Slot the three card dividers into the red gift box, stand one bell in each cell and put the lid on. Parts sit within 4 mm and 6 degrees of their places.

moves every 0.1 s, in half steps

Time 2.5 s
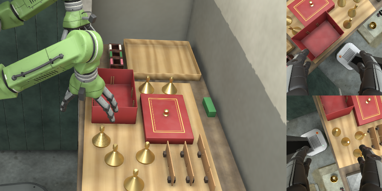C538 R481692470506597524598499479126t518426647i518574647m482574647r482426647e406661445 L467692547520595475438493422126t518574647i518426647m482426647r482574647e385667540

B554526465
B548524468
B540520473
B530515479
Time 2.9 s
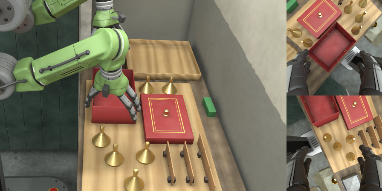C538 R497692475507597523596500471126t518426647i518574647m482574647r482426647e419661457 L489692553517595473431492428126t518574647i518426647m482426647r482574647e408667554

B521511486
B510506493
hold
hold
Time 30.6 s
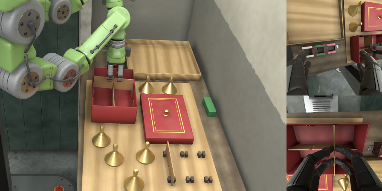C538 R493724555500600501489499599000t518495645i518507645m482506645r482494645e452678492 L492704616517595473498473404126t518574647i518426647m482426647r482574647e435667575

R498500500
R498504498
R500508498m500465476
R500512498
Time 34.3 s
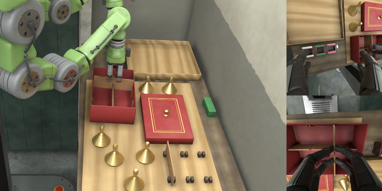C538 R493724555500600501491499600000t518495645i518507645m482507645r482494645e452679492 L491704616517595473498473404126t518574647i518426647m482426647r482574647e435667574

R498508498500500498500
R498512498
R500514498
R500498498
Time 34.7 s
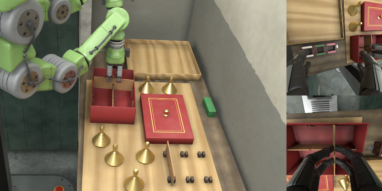C538 R493725556501600501491499600000t519495645i518507645m482506645r482494645e452679492 L491704616517595473498473404126t518574647i518426647m482426647r482574647e435667575

hold
hold
R498500498
hold
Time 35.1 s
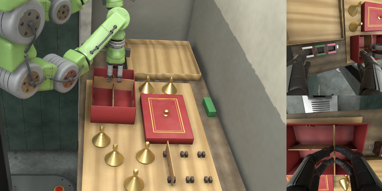C538 R493724556501600501491499600000t518495645i518507645m482506645r482494645e452679492 L492705616517595473498473404126t518574647i518426647m482426647r482574647e435667575

hold
R498496498500500502500
R498492498500502502500
R498490498
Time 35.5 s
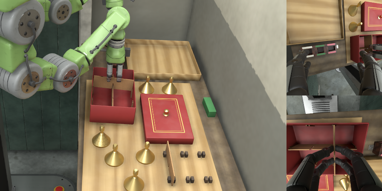C538 R493724556500600501492499600000t518495645i518507645m482507645r482494645e452679492 L492704616517595473498473404126t518574647i518426647m482426647r482574647e435667575

hold
R498498498
R498504498
R498506498
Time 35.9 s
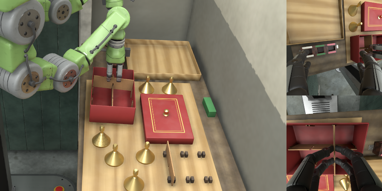C538 R493724556500600501492499600000t518495645i518507645m482507645r482494645e452679492 L491704616517595473498473404126t518574647i518426647m482426647r482574647e435667574

R498508498
R498510498
R500512496
R500500498
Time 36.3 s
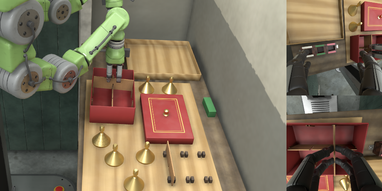C538 R493725556501600501492499600000t519495645i518507645m482506645r482494645e452679492 L491704616517595473498473404126t518574647i518426647m482426647r482574647e435667575

hold
R500500498
hold
hold
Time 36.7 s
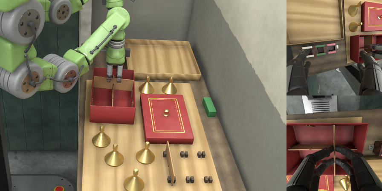C538 R493724556500600501492499600000t519495645i518507645m482506645r482494645e452679492 L492705616517595473498473404126t518574647i518426647m482426647r482574647e435667575

hold
hold
R498494496504502500500
R496490496506502498500
R496490496506502496500
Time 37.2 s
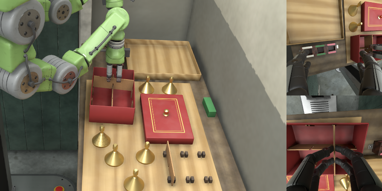C538 R493724555501600503493497600000t518495645i518507645m482507645r482494645e451680490 L492705616517595473498473404126t518574647i518426647m482426647r482574647e435667575

R496492498506502496500
hold
R498498498502500500500
hold
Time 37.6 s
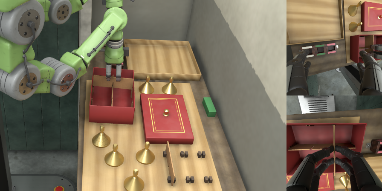C538 R493723555503600506494494600000t518495645i518507645m482507645r482494645e450681489 L491704616517595473498473404126t518574647i518426647m482426647r482574647e435667575

hold
hold
hold
R496498500500500494500
R496498500498502492500
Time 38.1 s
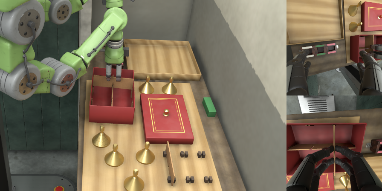C538 R493723555504600506494494600000t518495645i518507645m482507645r482494645e450681489 L492704616517595473498473404126t518574647i518426647m482426647r482574647e435667574

R496498500498502494500
R496500500500500496500
R498504500
R498508498500500498500
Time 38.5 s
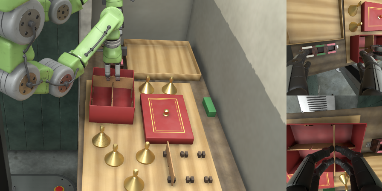C538 R492723556508600505494495600000t518495645i518507645m482507645r482494645e449682489 L491704616517595473498473404126t518574647i518426647m482426647r482574647e435667575

R498508498
R496512496
R498498498500500500500
hold
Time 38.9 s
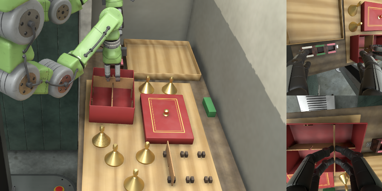C538 R492723556509599505494495600000t518495645i518507645m482507645r482494645e449682489 L491704616517595473498473404126t518574647i518426647m482426647r482574647e435667575

hold
R498500498
hold
hold
hold
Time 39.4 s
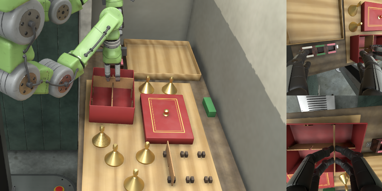C538 R492723556508600505494495600000t518495645i518507645m482507645r482494645e449682489 L491704616517595473498473404126t518574647i518426647m482426647r482574647e435667575

R498498496
R498496496
R498496496
hold
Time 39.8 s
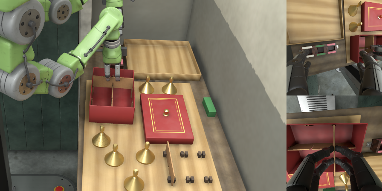C538 R492723555508600505494495600000t518495645i518507645m482507645r482494645e449682488 L492704616517595473498473404126t518574647i518426647m482426647r482574647e435667575

R498502498
R498506498
R498508498
R498508498
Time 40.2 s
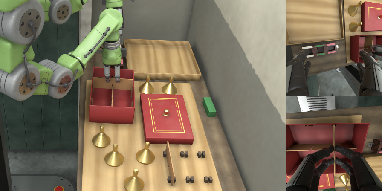C538 R492725555508600505494495600000t518495645i518507645m482507645r482494645e449682488 L491704616517595473498473404126t518574647i518426647m482426647r482574647e435667575

R498508498
R498508498
R498508498
R498510498
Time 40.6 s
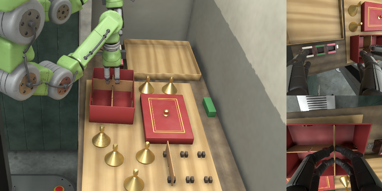C538 R492727555508600505494495600000t518495645i518507645m482507645r482494645e448683488 L491704616517595473498473404126t518574647i518426647m482426647r482574647e435667575

R498510498
R498508498
R498508498
R498510498
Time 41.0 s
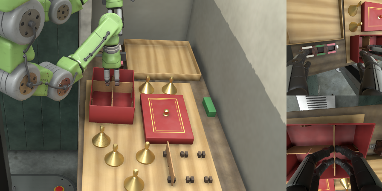C538 R492728555508600505494495600000t518495645i518507645m482507645r482494645e448684488 L491704616517595473498473404126t518574647i518426647m482426647r482574647e435667575

R498510498
R498508498
R498508498
R498510498
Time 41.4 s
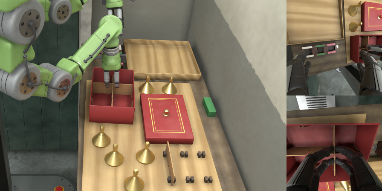C538 R492731556508600505494495600000t518495645i518507645m482507645r482494645e448685487 L491704616517595473498473404126t518574647i518426647m482426647r482574647e435667575

R498510498
R500510498
R500508498
R498508498
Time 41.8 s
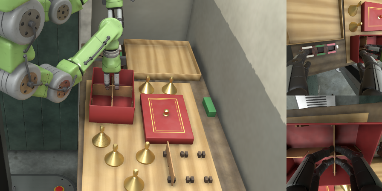C538 R492733555508600505494495600000t518495645i518507645m482507645r482494645e448686487 L491704616517595473498473404126t518574647i518426647m482426647r482574647e435667575

R498506498
Rm500465475r500533478
hold
hold
R498500498
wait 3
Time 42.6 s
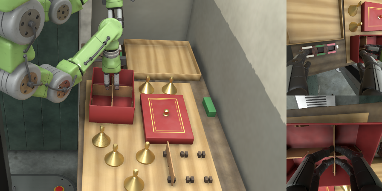C538 R492733556508600505494495600000t518495645i518507645m482506645r482494645e448686487 L491704616517595473498473404126t518574647i518426647m482426647r482574647e435667575

R498498498
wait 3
Rt500522486i500466476m500468478r500530480
Rt500510494i500484491m500485492r500514493
Rt500499500i500501500m500501500r500499500
Rt500498500i500502500m500502500r500499500
Rt500498500i500502500m500502500r500498500
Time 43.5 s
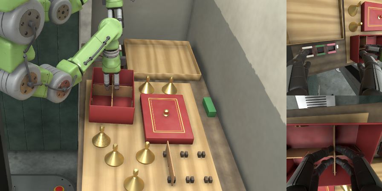C538 R492733556508599505494495600002t518492646i518510646m482509646r482492646e448686487 L491704616517595473498473404126t518574647i518426647m482426647r482574647e435667575

Rt500498500i500502500m500501500r500498500
Rt500497500i500503500m500503500r500497500
Rt500491500i500509500m500509500r500490500
Rt500487501i500512501m500512501r500487501
Rm500511501
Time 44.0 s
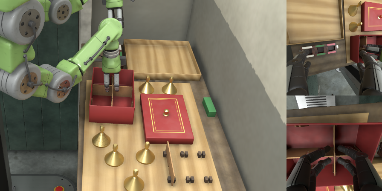C538 R492733556508600505494495600021t518481646i518519646m482518646r482482646e448686487 L491704616517595473498473404126t518574647i518426647m482426647r482574647e435667575

hold
Rr500497500
Rt500499500
R498492498
R498482498
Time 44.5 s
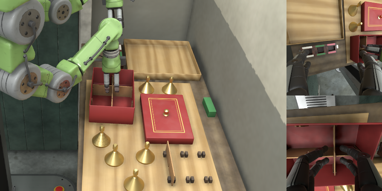C538 R492733556508600505494495600029t518477646i518522647m482523647r482478646e448686487 L491704616517595473498473404126t518574647i518426647m482426647r482574647e435667575

R502462492500492500500
R506444484498480500500
R519438468498470500500
R531442449496466502500
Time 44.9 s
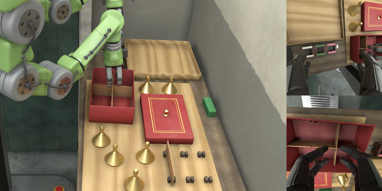C538 R493724554508600506485496599029t518477646i518522647m482523647r482477646e449682486 L491704616517595473498473404126t518574647i518426647m482426647r482574647e435667575

R539454433496462502500
R543466425496460502500
R545480419496460502500
R545488419496462500500
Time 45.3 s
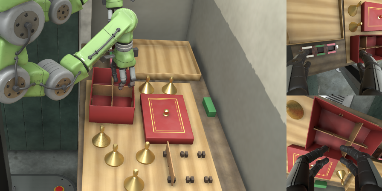C538 R502716540505600506458497591029t518477646i518522647m482523647r482477646e450677480 L492704616517595473498473404126t518574647i518426647m482426647r482574647e435667575

R547492419496462500500
R547496419494460500500
R547502417494460500500
R547504419496462498500
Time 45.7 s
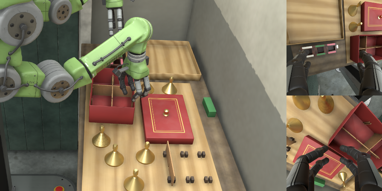C538 R513715521503600504431499573029t518477646i518522647m482523647r482477646e452674475 L491704616517595473498473404126t518574647i518426647m482426647r482574647e435667575

R547506419496462498500
R545508419496460498500
R545508419496460498500e512484482 Le500502500
R547510419496462498500
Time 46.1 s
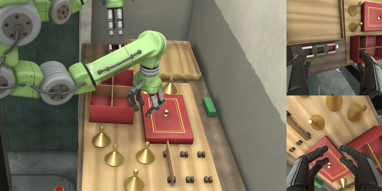C538 R522716506503600503416501553029t518477646i518522647m482523647r482477646e454672470 L491704616517595473498473404126t518574647i518426647m482426647r482574647e435667575

R547512421496462496500
R545514421496460496500
R545514421496460496500
R545516419496462496500
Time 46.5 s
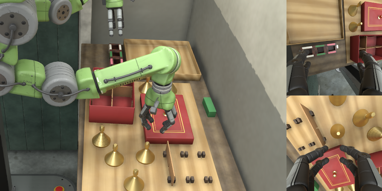C538 R534719487504600502403503524029t518477646i518522647m482523647r482477646e458671467 L491704616517595473498473404126t518574647i518426647m482426647r482574647e435667575

R545518421496462496500
R543518425496462496500
R537516435498468496500
R527516450498476498500
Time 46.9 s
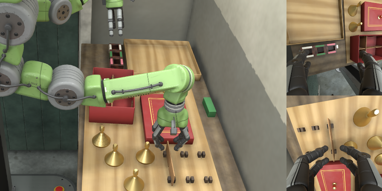C538 R543723471506600501400506498029t518477646i518522647m482523647r482477646e463670463 L492704616517595473498473404126t518574647i518426647m482426647r482574647e435667575

R515516470498486498500
R504516488
R498512498
hold
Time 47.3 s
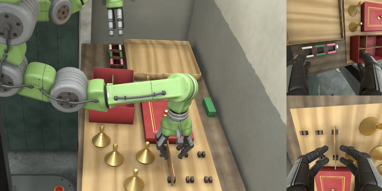C538 R545727467506600501401506491029t518477646i518522647m482523647r482477646e465671462 L492704616517595473498473404126t518574647i518426647m482426647r482574647e435667575

R498500500
hold
Rt500501500i500498500m500499500r500501500
R498508500t500505500i500495500m500495500r500504500
R498520500
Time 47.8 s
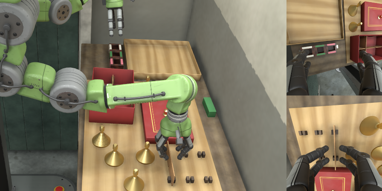C538 R545728468506600501401506491024t518480646i518520647m482520647r482479646e465671462 L492704616517595473498473404126t518574647i518426647m482426647r482574647e435667575

R498530500500498500500t500505500i500495500m500495500r500504500
R498534500t500505500i500495500m500495500r500505500
R498532500t500505500i500495500m500495500
R498524500t500505500i500494500m500495500r500504500
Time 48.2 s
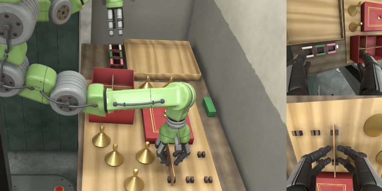C538 R545735468506600501401506491013t518485646i518515647m482516647r482484646e465674463 L492704616517595473498473404126t518574647i518426647m482426647r482574647e435667575

R498514500t500505500i500494500m500495500r500505500
Rt500505500i500494500m500495500
Rt500505500i500494500m500494500r500505500
R498498498t500505500i500494500m500494500r500505500
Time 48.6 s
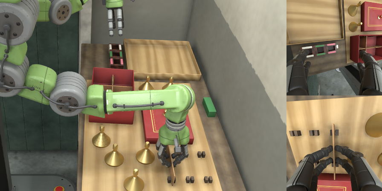C538 R545736468506600501401506491001t518491647i518508647m482509647r482489646e465675463 L491704616517595473498473404126t518574647i518426647m482426647r482574647e435667575

Rt500501500i500499500m500494500r500505500
Rt500499500m500499500r500505500
R498492500t500503499i500495498m500496498r500502499
R498480500t500515493i500479489m500480489r500517491
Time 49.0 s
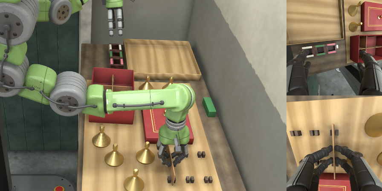C538 R545735468506600501401506491000t518492647i518508647m482508647r482491647e464675463 L492704616517595473498473404126t518574647i518426647m482426647r482574647e435667575

R498460500500494500500t500524486i500466478m500466478r500531480
R498440500500486500500t500529482i500460471m500461471r500538473
R492426508498476500500m500462472
R484420518498468500500t500527483
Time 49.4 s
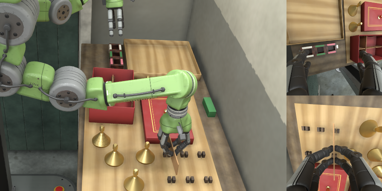C538 R545722469507600500403506478000t519494646i518506646m482505646r482493646e464670463 L492704616517595473498473404126t518574647i518426647m482426647r482574647e435667575

R473426530498464502500r500536474
R465432541498462502500e486478512
R459446551498462502500e482494514
R455456557500462502500e480502514
